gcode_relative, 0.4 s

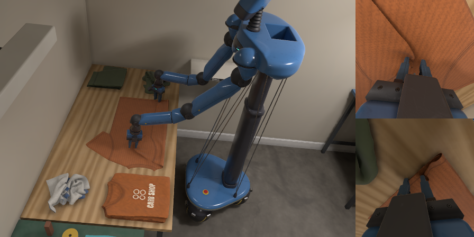R 534 -287 25, -1 0 -100, -82 58 1, 30. L 653 226 26, 10 0 -99, 98 17 10, 30. Base. Camera 461 1571 1479, -4 -75 -66, -99 -3 10

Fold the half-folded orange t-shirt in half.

T1 G91 G1 X17.7 Y-9.1 Z2.2 A0.0 B-3.1 C0.0 S33.4
T2 G91 G1 X19.3 Y2.7 Z1.4 A-0.1 B-1.9 C0.0 S33.2
